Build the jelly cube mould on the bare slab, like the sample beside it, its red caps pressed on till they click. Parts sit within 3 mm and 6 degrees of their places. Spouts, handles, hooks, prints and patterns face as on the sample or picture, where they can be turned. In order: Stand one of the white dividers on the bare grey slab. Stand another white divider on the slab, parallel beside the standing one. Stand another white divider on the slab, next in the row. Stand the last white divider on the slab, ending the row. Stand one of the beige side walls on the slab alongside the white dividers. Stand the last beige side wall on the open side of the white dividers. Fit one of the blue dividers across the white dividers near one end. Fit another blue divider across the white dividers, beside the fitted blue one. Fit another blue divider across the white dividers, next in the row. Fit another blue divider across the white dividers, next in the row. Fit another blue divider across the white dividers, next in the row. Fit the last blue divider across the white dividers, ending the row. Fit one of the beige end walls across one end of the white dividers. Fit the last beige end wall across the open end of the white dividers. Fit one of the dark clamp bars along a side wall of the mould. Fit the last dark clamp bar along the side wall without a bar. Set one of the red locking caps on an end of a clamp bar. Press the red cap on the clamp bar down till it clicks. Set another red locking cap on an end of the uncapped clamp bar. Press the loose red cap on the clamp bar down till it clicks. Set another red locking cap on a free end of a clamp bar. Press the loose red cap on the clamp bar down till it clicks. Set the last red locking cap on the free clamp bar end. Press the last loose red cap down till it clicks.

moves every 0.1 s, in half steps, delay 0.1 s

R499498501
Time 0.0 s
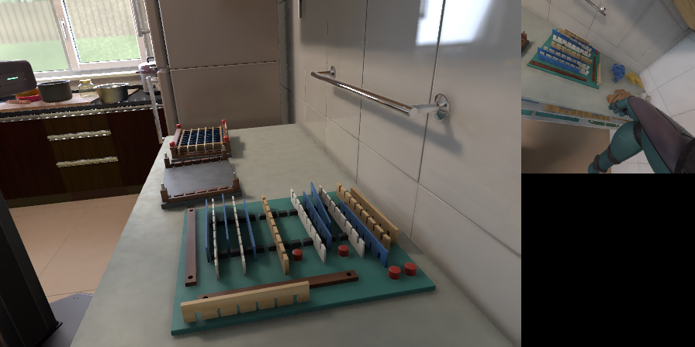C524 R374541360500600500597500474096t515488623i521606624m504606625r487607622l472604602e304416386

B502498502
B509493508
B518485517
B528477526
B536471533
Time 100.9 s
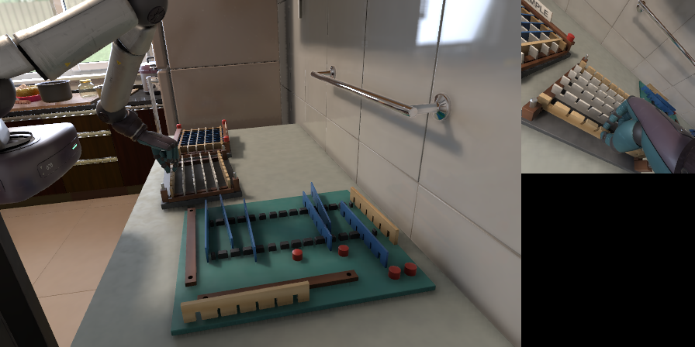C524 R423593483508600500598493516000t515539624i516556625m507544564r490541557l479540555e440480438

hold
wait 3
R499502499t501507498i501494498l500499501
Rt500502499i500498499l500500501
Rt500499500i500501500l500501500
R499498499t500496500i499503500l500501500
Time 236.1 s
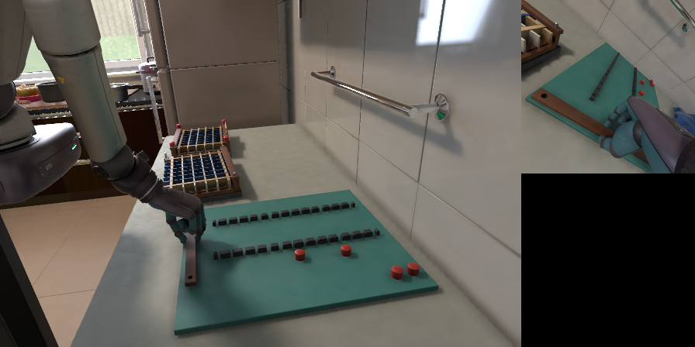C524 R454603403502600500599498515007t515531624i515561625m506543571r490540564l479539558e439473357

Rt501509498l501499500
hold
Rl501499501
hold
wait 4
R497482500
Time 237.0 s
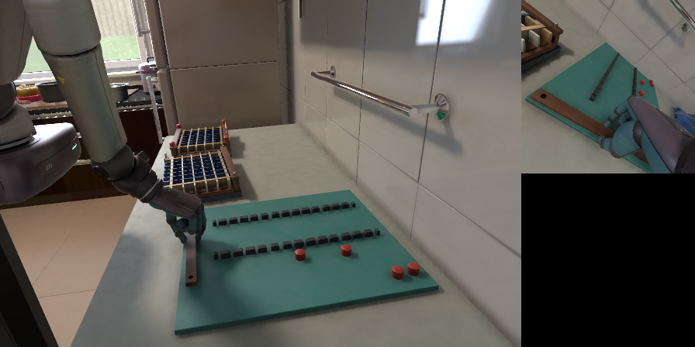C524 R454603403502600500599498515007t515530625i516561625m507543571r490540563l480537558e439473357

R497456500e469452503
R497416506501500499500l500499501
R492388514
R481390548
R467408583500498500500l501499501
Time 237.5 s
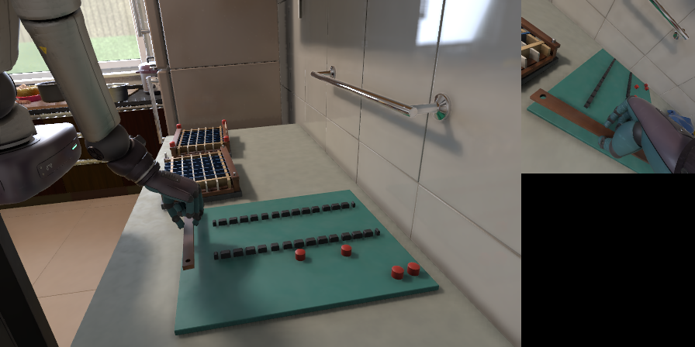C524 R454591404503600501599497514007t515530625i516560625m507543571r490540563l480536559e432463359

R455442618e495446615
R450470635e526482623
R444488644500498500500e546510625
R442496647
R440498648500496500500
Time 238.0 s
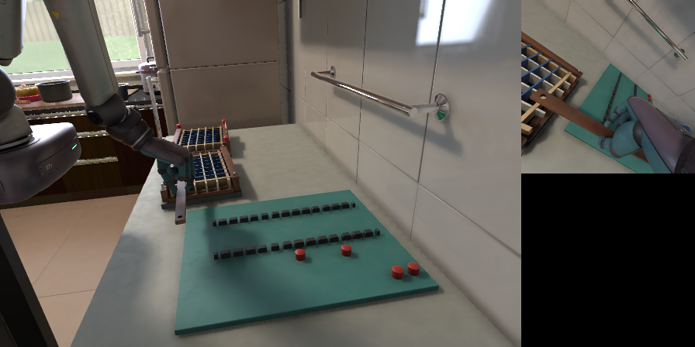C524 R446581426503600501599497516007t515530625i516560625m507543571r490540563l480535560e429451380

R436498647
R433500644e525534633
R430498641500498500500e518538628
R429500634
R428498626501498501500
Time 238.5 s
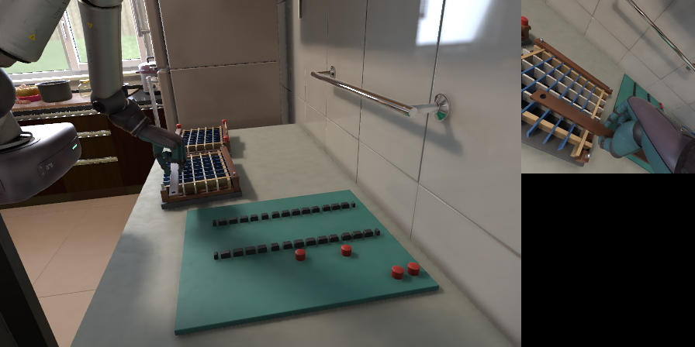C524 R435581455503600501598497517007t515530625i516560625m507543571r490540563l480535560e436457406

R431498614
R438498601501498501500
R445500586
R453502571501498499500e491530567
R464508554
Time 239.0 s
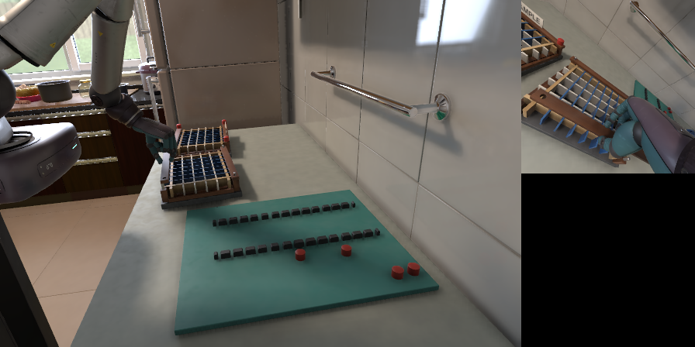C524 R423581475502600501598498518007t515530625i516560625m507543571r490540563l480535560e435463425

R474514539
R485512521500498500500
hold
hold
R497500500
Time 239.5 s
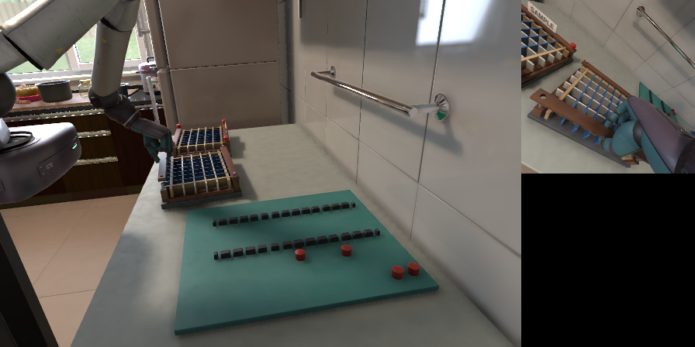C524 R419583482503600501598497519007t515530625i516560625m507543571r490540563l480535560e434467433

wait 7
R499498496
hold
hold
hold
hold
R499500499
R499506499500502500500
R500510497500502503500
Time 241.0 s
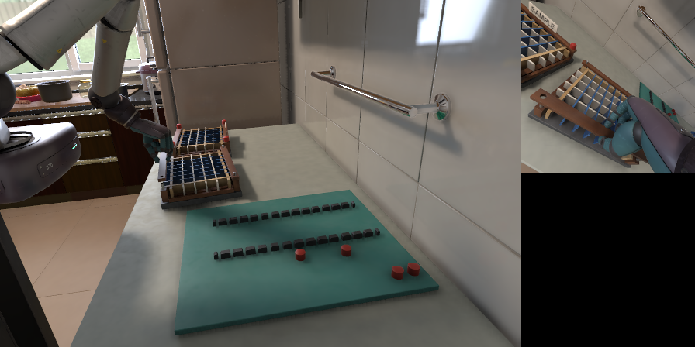C524 R419584482503600501598497519007t515530625i516560625m507543571r490540563l480535560e434467433

R500514497
R500514497
R500514497
R497514497
R497516497
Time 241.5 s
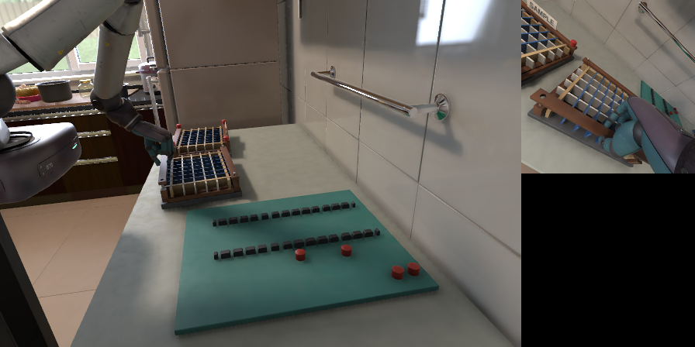C524 R419586482501600501598499519007t515530625i516560625m507543571r490540563l480535560e435469434

R497516497
R499514499
R499514499
R500514497
R500514497
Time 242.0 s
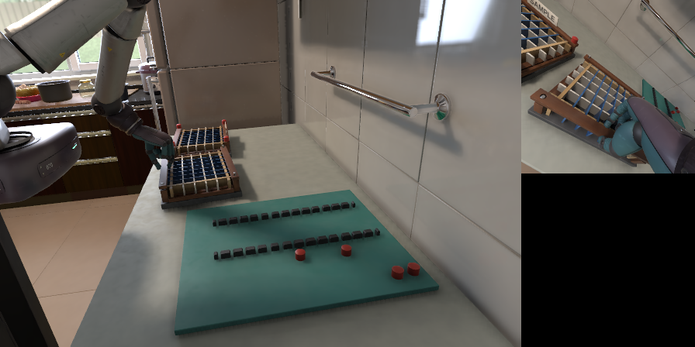C524 R419589482501600501598499519007t515530625i516560625m507543571r490540563l480535560e436472436

hold
R499504499
hold
hold
R499500499t501507499i501493498l501500501
R499502499t500502500i500498500l500500501
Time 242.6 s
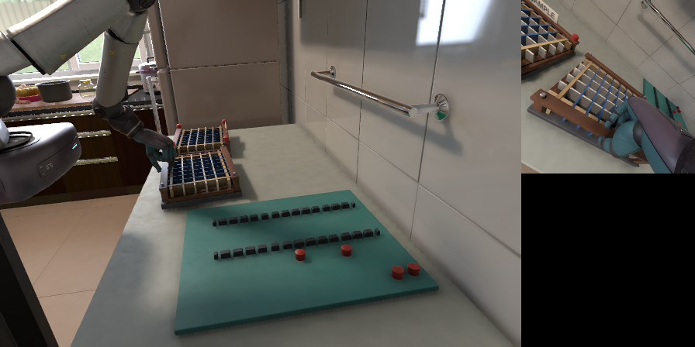C524 R419591482501600501598499518007t515530625i516560625m507543571r490540563l480535560e436473437

Rt500498500i500502500l500500499
R499498499t500496500i500503500l500500499
R499480499t500493500i500507500
R501458496t500488499i499516500m500500502r500500502l500501500
R510432484t500491499i499513500l500502499
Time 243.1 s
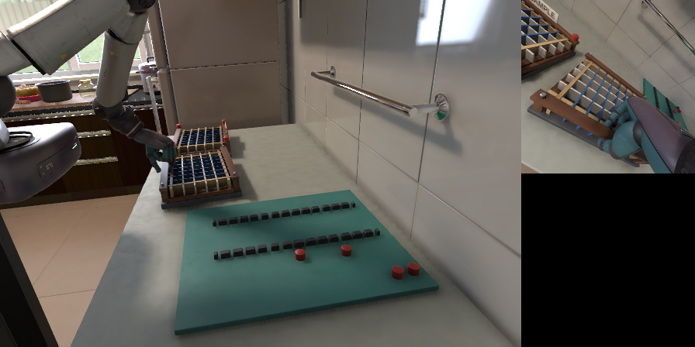C524 R419591482501600501598499518014t515525625i516564625m507543571r490540563l480535559e436473437

R525418468m500500502l500503499e489426422
R550432443t500499500m500501502r500501502e497430400
R575460420l500501500
R593486401499498499500r500500501l500501501
R602498392
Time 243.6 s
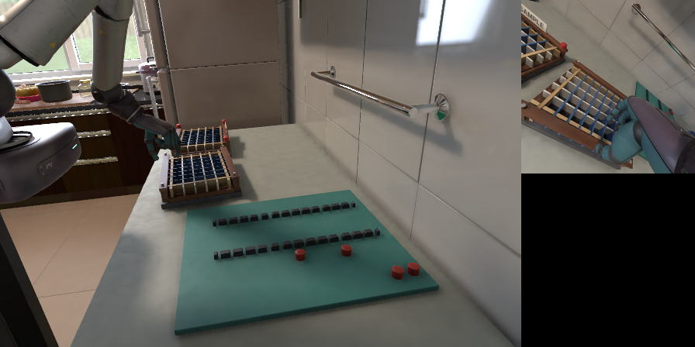C524 R425579475501600501598499518029t515517624i515577625m507544574r490540566l479538558e435461423

R603502388
R603502388e498474381
R603502388500498500500
R603502388
R601502389501498499500
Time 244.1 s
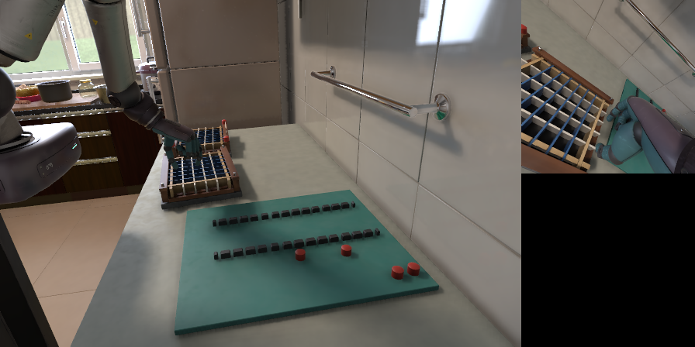C524 R445579455502600501598498520029t515517624i515577625m507544574r490540566l479539559e435455401

R601502389
R603502388500498497500e481494404
R603502388e482498410
R603504388e483504417
R603504388e485506424
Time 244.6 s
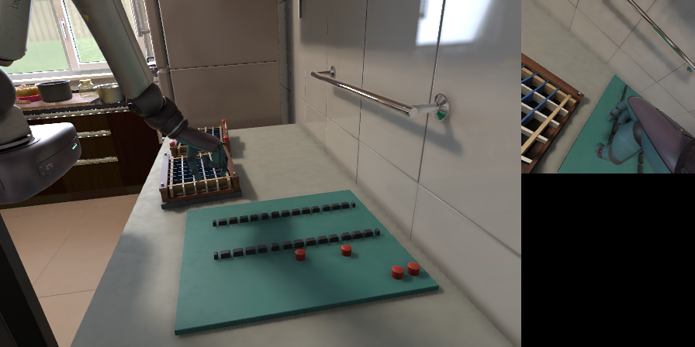C524 R465580435502600501598498521029t515517624i515577625m507544574r490540566l479539559e431453382

R603504388500498500500
R604502389
R604502389
R603502391500498497500
R603502391
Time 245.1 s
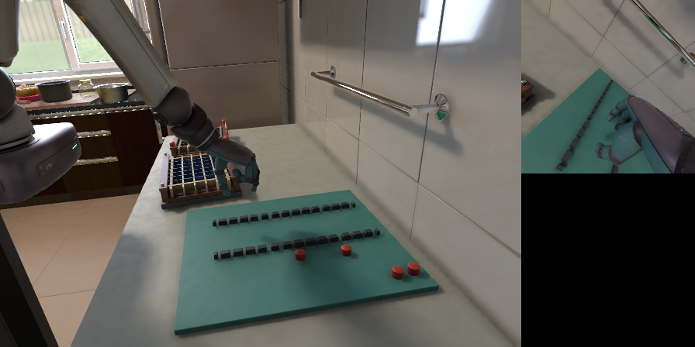C524 R485581414502600501598498522029t515517624i515577625m507544574r490540566l479539559e429454369

R600504391
R596510398
R588518407500498500500
R575530420
R563542433
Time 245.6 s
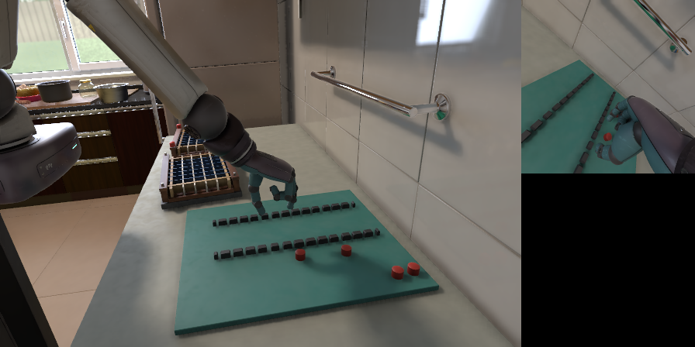C524 R504583394503600501597497523029t515517624i515577625m507544574r490540566l479539559e431460361

R544552451
R529556467500500497500
R515550481
R506542491
R500528497
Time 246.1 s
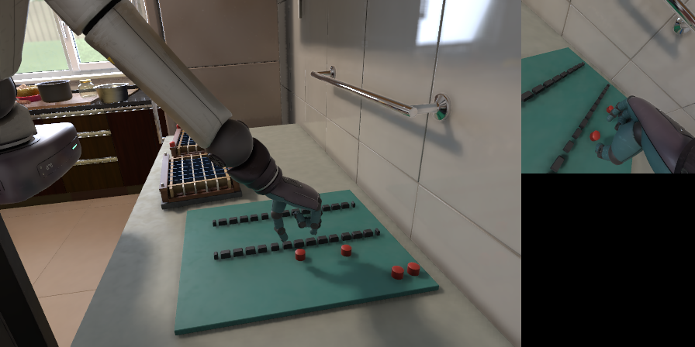C524 R514592384503600501597497524029t515517624i515577625m507544574r490540566l479539559e436471355

hold
hold
hold
hold
hold
hold
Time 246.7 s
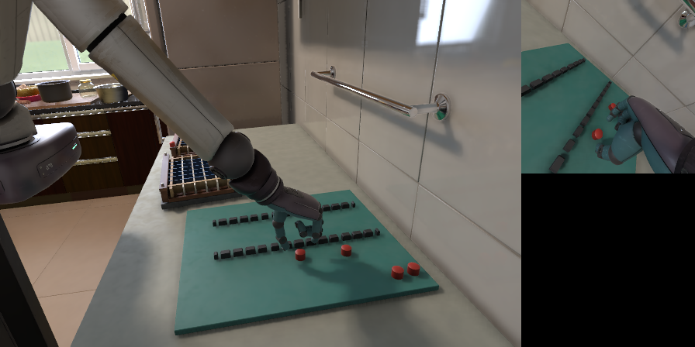C524 R514596384504600501597496524029t515517624i515577625m507544574r490540566l479539559e437474353

hold
hold
R499500501
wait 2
R499512501t500505500i500496500
R499524504499500501500
R499536504t500505500i500496500
R499538501t500504500i500496500
R497528500t500504500i500496500
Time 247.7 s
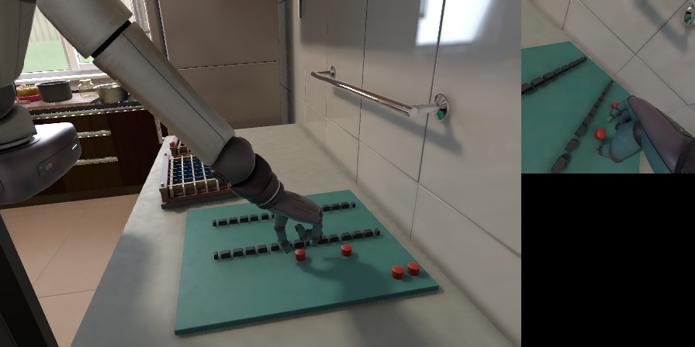C524 R514598384503600501597497524023t515521624i515573625m507544574r490540566l479539559e438476353

Rt500504500i500496500
Rt500504500i500496500
Rt500505500i500496500
Rt500505500i500496500
Rt500505500i500496500
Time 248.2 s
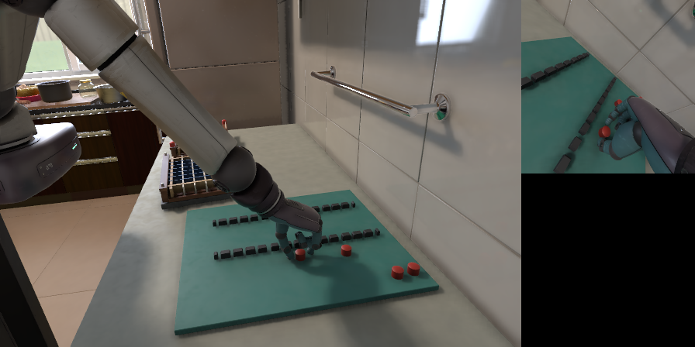C524 R514602384503600501597497524014t515527625i515568625m507544574r490540566l479539559e439480352

Rt500504500i500496500
Rt500505500i500496500
Rt500502499i500498499
Rt501507498i501494498m500500498r500500498l500501499
Rt501511496i502489497m500500497r500500497l500500497
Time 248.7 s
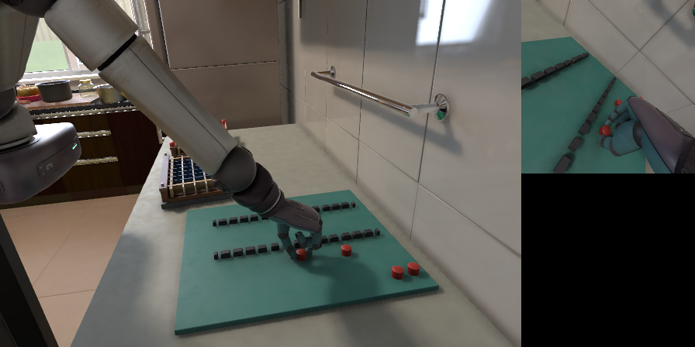C524 R514602384503600501597497524008t515532625i515564625m507544574r490540566l479539559e439480352

Rt501512496i502489497m500500497l501500497
Rt501512496i502489497m500500497r500500498l502498499
Rl502499500
Rl501499501
Rt501511497l501499501
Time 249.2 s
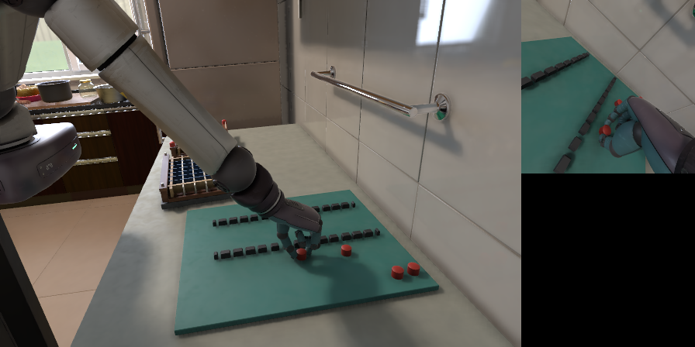C524 R514602384503600501597497524006t515533624i516563625m507544570r491540563l480538557e439480352

hold
Rl501499501
hold
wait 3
R499480501
R499456501
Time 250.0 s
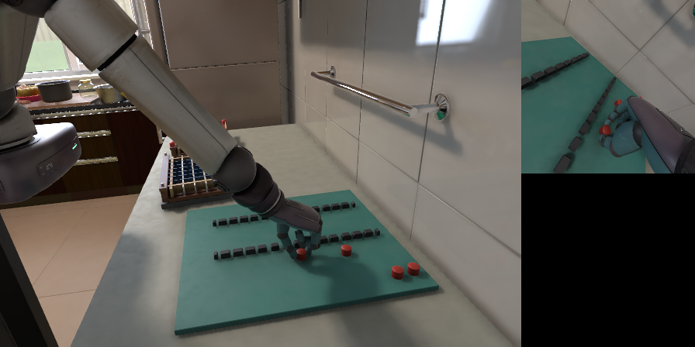C524 R514602384503600501597497524006t515533624i516563625m507544570r491540563l481537558e439480352

R497418506
R492394514
R481392543
R469410578
R457440611e484434579
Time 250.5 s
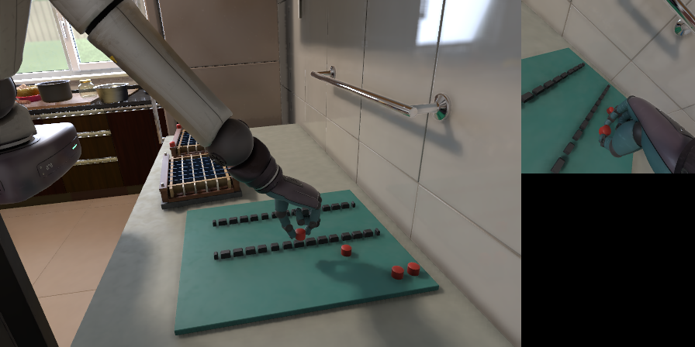C524 R513589386503600501597497524006t515533624i516563625m507544570r491540563l481537558e435467358

R448468628e497454581
R444486638500500500500e506470581
R443496640e510478588
R443498642e510482593
R441498641e509486597
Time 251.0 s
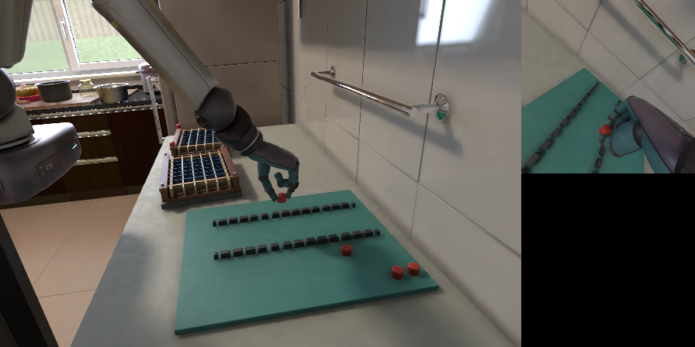C524 R505581410503600501597497524006t515533624i516563625m507544570r491540563l481537558e434457373

R443498642e507488602
R441500641
R443498642
R443498642
R443498642
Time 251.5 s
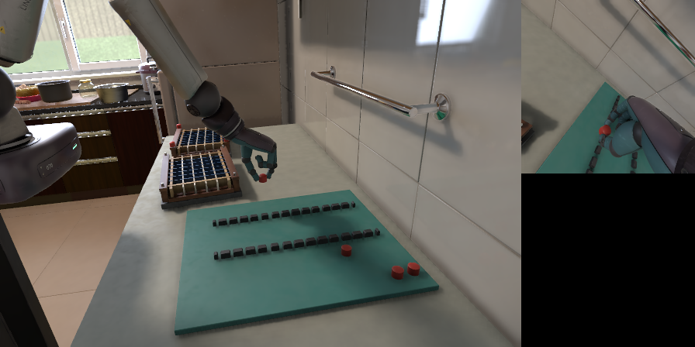C524 R494581437503600501597497524006t515533624i516563625m507544570r491540563l481537558e435455392

R443498642e495508598
R441498641
R441498641
R443498640
R441500641
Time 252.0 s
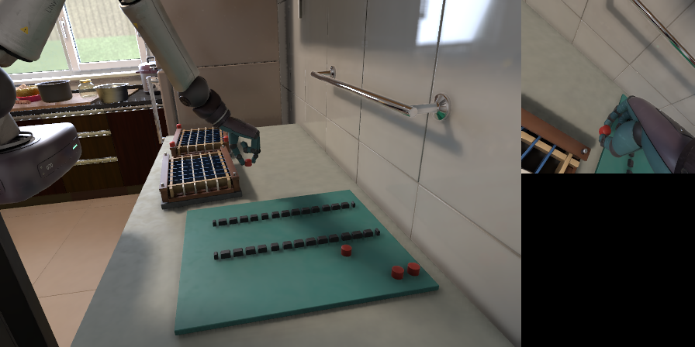C524 R484581464503600501597497524006t515533624i516563625m507544570r491540563l481537558e434456412

R443500642501500499500
R443498642
R443498640e494540578
R444496635
R447498630
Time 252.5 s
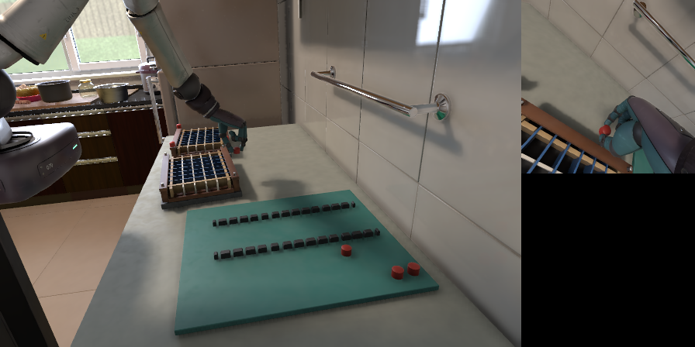C524 R474581492503600501597496524006t515533624i516563625m507544570r491540563l481537558e432461428

R451498620
R455498610
R461498595
R465500583
R470504568
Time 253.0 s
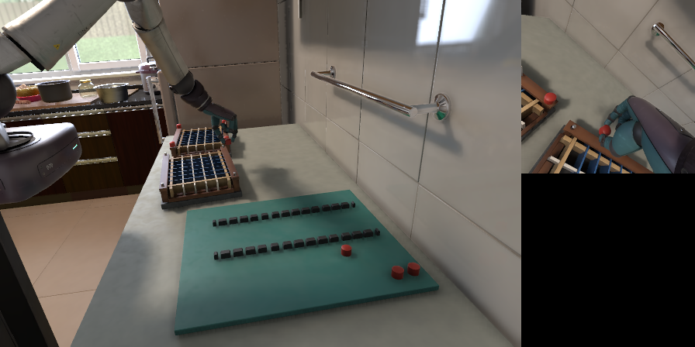C524 R465581515503600501597497524006t515533624i516563625m507544570r491540563l481537558e430469441

R477512553
R484516537
R490514519
R494508509
hold
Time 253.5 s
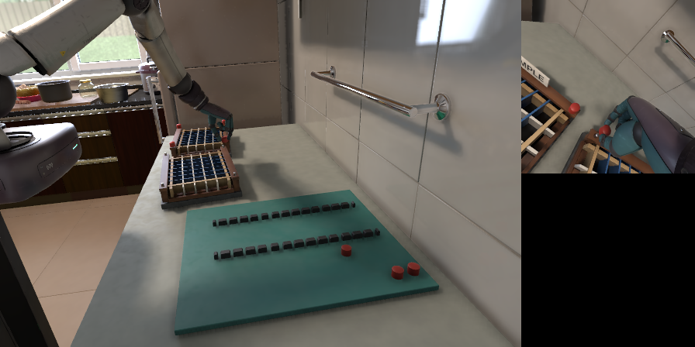C524 R460584525503600501597497524006t515533624i516563625m507544570r491540563l481537558e429475448

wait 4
R499498496
R500496494
hold
hold
hold
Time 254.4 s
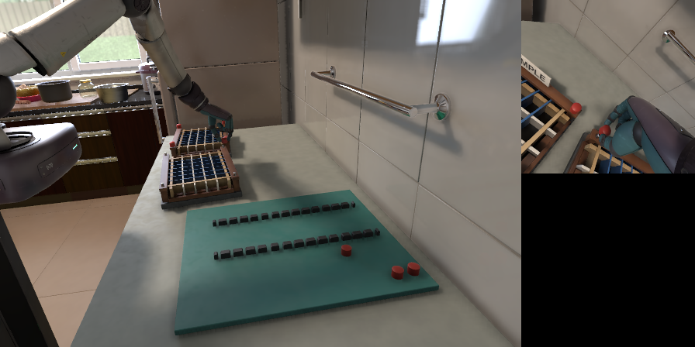C524 R461584525503600501597496524006t515533624i516563625m507544570r491540563l481537558e429475448

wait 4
R496500499
R493504499
R490508499
R489510497
R491512497
R494512497
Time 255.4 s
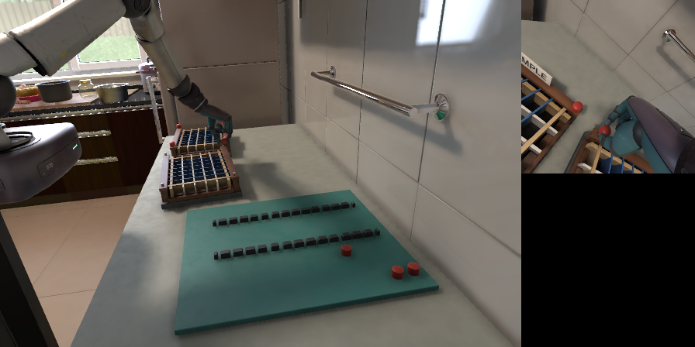C524 R460585525503600501597496524006t515533624i516563625m507544570r491540563l481537558e428476449

R496514499
R499514499
R499512499
hold
hold
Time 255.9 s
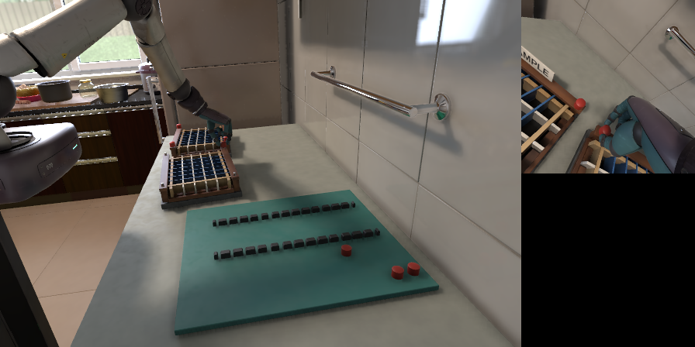C524 R459588525503600501597496524006t515533624i516563625m507544570r491540563l481537558e429477450

hold
R497500497t501508498i501492498l500499501
Rt500502499i500498499l500500501
Rt500499500i500501500l500501500
R499498499t500497500i500503500l500501499
R500488497500500503500t500497500i500503500
R501474499499500504500
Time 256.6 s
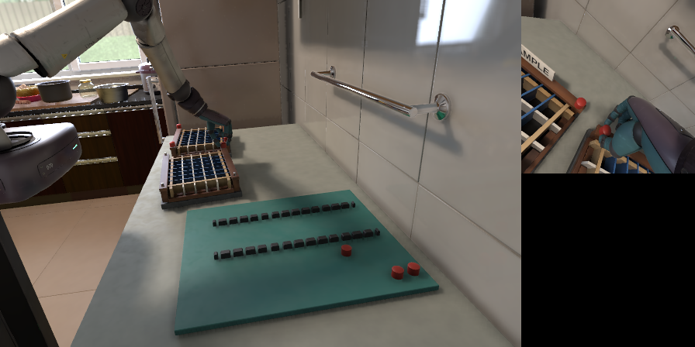C524 R459588525503600501597496524009t515531624i516565625m507544570r491540563l480537558e429478450

R504464499500500506500t500497500i499500500m500500501r500500501l500500501
R504462499500500506500t500497500m500500502r500500502l500501501
R503474497499500504500i499500500m500499503l500502501
Rm500499503r500500502
R499492499t500499500m499500502l500501501
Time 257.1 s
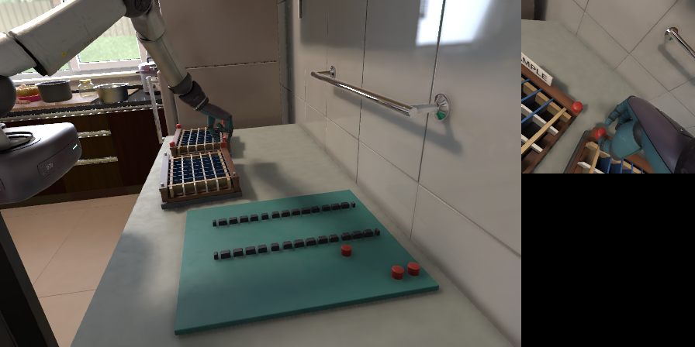C524 R460584525500600500597500524013t515527624i515567625m507544572r491540564l479538559e429475447

Rm499500502
hold
hold
Rt500504500i500496500
R499500499
Ri500496500
